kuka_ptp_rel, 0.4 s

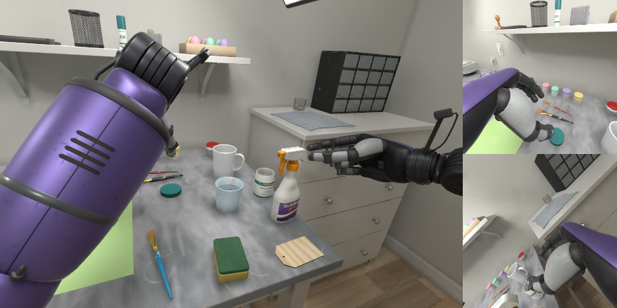R joints 7 36 -20 132 3 -46 119, 739 -222 178, 57 78 -24, 79 -60 -9, 47, tips 27 30 217, 26 132 219, 10 76 130, -17 71 115, -38 68 104. L joints 40 21 -29 116 0 -95 84, 873 250 195, 48 -32 -82, -70 -70 -14, 92, tips 27 -23 218, 41 -141 219, 11 -141 219, -17 -70 116, -37 -68 104. Torso joints 406. Camera 235 287 435, 84 -37 -39, -38 -92 6

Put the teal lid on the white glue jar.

R: PTP_REL {A1 4.29, A2 5.36, A3 -4.61, A4 -3.79, A5 5.90, A6 2.63, A7 -5.38}
R: GRIP(49.3)
L: PTP_REL {A1 9.08, A2 -5.32, A3 -6.57, A4 -13.23, A5 2.08, A6 -7.70, A7 -7.62}
L: GRIP(91.5)
